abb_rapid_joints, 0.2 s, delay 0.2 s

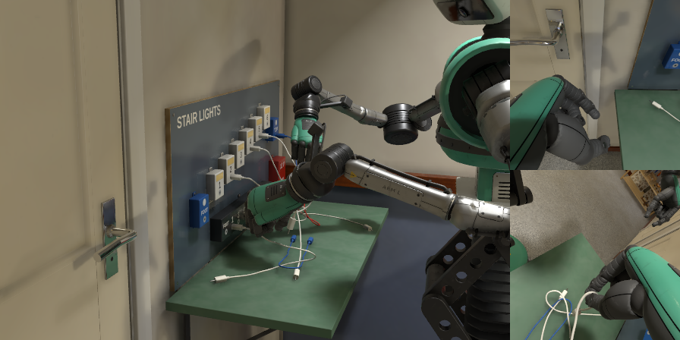R joints 51 35 -46 104 89 -90 -55, 405 -59 1043, 5 0 -100, -33 94 -2, 0, tips 14 44 124, 19 52 126, 6 45 63, -10 43 56, -22 42 51. L joints -30 51 30 128 67 -54 41, 405 314 1030, 16 -57 -81, -96 -28 1, 14, tips 15 -26 124, 15 -67 126, 7 -43 74, -10 -40 66, -21 -39 60. Torso joints 356. Base. Camera 102 1349 1389, 29 -93 -23, -95 -30 1
T_ROB_R: MoveAbsJ [50.7,35.1,-45.5,103.7,89.4,-89.9,-55.1], vmax, fine, tool0;
T_ROB_R: g_MoveTo 0.0;
T_ROB_R: Set_thumb [14.0,44.1,124.1];
T_ROB_R: Set_index [18.6,52.2,125.6];
T_ROB_R: Set_middle [6.5,44.9,62.8];
T_ROB_R: Set_ring [-10.0,42.9,55.8];
T_ROB_R: Set_little [-21.9,42.0,51.0];
T_ROB_L: MoveAbsJ [-30.3,51.1,30.2,128.0,67.1,-54.0,40.8], vmax, fine, tool0;
T_ROB_L: g_MoveTo 14.1;
T_ROB_L: Set_thumb [15.0,-26.3,124.3];
T_ROB_L: Set_index [15.1,-67.1,125.5];
T_ROB_L: Set_middle [6.5,-43.5,74.3];
T_ROB_L: Set_ring [-9.7,-39.8,66.3];
T_ROB_L: Set_little [-21.4,-39.1,59.8];
Set_torso [355.6];
Set_base [0.0,0.0,0.0];

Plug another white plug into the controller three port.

T_ROB_R: MoveAbsJ [43.3,44.3,-45.3,114.3,89.5,-85.7,-57.8], vmax, fine, tool0;
T_ROB_R: Set_thumb [16.8,57.8,118.3];
T_ROB_R: Set_index [19.6,38.3,119.4];
T_ROB_R: Set_middle [6.5,44.9,62.7];
T_ROB_R: Set_ring [-10.2,42.7,55.9];
T_ROB_R: Set_little [-21.3,41.6,51.1];
T_ROB_L: MoveAbsJ [-30.3,51.1,30.3,128.0,67.2,-54.1,40.8], vmax, fine, tool0;
T_ROB_L: g_MoveTo 13.9;
T_ROB_L: Set_thumb [14.9,-26.4,124.3];
T_ROB_L: Set_index [14.8,-67.4,125.5];
T_ROB_L: Set_middle [6.5,-43.5,74.5];
T_ROB_L: Set_ring [-9.7,-40.4,65.8];
T_ROB_L: Set_little [-20.9,-39.3,59.2];
Set_base [-0.1,0.0,0.0];
